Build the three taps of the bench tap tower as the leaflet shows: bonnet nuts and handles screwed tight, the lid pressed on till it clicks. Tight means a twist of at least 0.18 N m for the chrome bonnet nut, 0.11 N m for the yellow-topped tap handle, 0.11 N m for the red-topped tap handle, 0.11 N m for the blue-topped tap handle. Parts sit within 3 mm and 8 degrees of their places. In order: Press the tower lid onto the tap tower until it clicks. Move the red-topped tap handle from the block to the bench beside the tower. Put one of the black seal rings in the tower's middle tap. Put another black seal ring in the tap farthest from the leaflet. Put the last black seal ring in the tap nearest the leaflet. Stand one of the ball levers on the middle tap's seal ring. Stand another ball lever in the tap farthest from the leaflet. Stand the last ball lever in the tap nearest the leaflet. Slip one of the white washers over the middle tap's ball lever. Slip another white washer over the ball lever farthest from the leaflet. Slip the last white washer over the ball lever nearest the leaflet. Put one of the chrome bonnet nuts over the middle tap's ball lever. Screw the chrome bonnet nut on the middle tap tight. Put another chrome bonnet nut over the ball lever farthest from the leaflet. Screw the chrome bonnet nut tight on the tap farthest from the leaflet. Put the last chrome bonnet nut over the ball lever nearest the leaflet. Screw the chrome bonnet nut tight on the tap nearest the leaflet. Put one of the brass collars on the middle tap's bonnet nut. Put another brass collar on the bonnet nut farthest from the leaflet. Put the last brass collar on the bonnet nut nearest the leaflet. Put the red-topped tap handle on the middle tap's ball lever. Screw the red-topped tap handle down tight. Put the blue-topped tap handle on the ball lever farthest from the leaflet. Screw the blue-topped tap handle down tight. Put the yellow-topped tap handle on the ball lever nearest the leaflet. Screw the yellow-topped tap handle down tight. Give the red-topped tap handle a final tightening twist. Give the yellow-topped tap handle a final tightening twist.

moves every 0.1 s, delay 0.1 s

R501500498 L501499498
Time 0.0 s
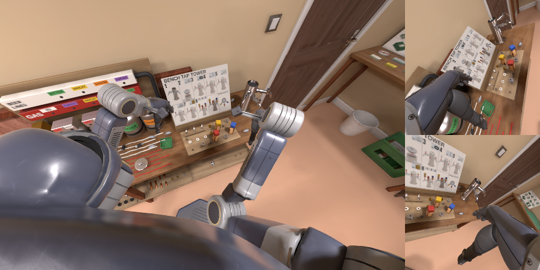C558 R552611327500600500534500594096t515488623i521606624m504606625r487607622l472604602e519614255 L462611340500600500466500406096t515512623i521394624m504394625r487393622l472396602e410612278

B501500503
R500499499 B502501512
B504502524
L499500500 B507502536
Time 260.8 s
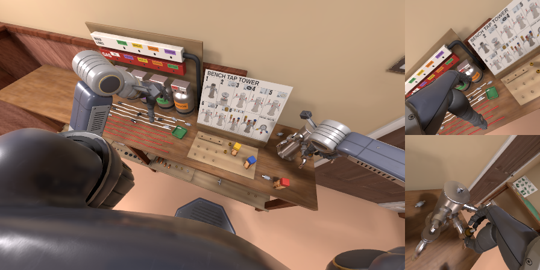C558 R615628310502600501597498522029t515525624i523569625m506568625r490541565l478540557e628552240 L461592340500600500466500406096t515512623i521394624m504394625r487393622l472396602e403598295

R500498499l501499502
R500492499500500501500t500505499i500497499m500498499l501500501
R500483500499500502500t500500501i501500500m500501500
R497469501499498502500t500504500i500498500m500499500e499482496
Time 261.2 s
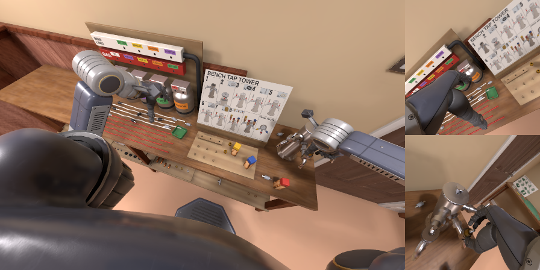C558 R615624310501600500597499522025t515527624i524567625m506568624r490541566l479539559e628551239 L461592340500600500466500406096t515512623i521394624m504394625r487393622l472396602e403598295

R491458503500496501500t500498501i500500501m500500501e497476499
R478458510500494500500t500499500e496479509
R464465517500492500500e493490525
R451479523500490500500
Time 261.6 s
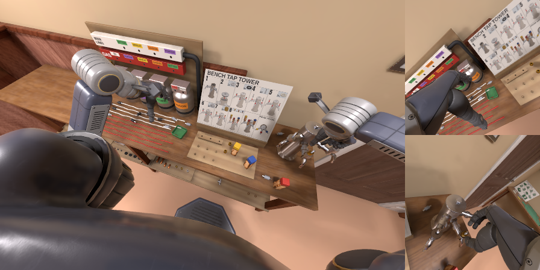C558 R606607315500600500595500531026t515526625i524567626m506568625r490541566l479539559e626542244 L461592340500600500466500406096t515512623i521394624m504394625r487393622l472396602e403597296

R444491527500488500500
R441502529500486500500e479504551
R442511528500485500500e476508549
R444519526500485500500e474512545
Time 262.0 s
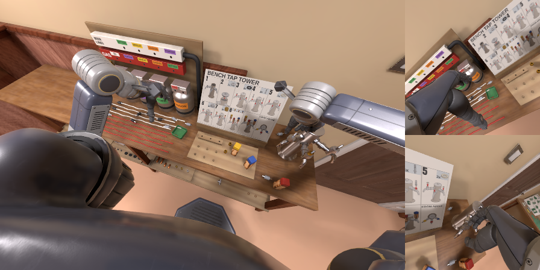C558 R581607327500600500587500550027t515526625i524567626m506568625r490541566l479539559e618544265 L461592340500600500466500406096t515512623i521394624m504394625r487393622l472396602e403598295

R447526525500485501500e473516540
R451533524501485501500e473528535
R455539522501484500500e473530531
R459547519501485500500e474530524
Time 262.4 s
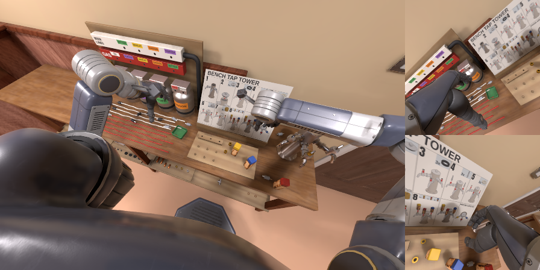C558 R559621338500600500573500569027t515526625i524567626m506568625r490541566l479539559e606554281 L461592340500600500466500406096t515512623i521394624m504394625r487393622l472396602e403598295

R465552516501486500500e475531519
R472556513501486500500e479530513
R478559510501487501500e480531509
R486557506500490501500e484530504
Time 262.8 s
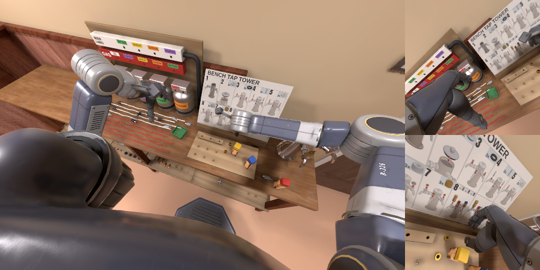C558 R545646345500600500557500582027t515526625i524567626m506568625r490541566l479539559e595567288 L461592340500600500466500406096t515512623i521394624m504394625r487393622l472396602e403597295

R493551503501492500500e487528501
R498537501501495500500e492520499
R501523499501497501500e496514498
R502510499e500506498
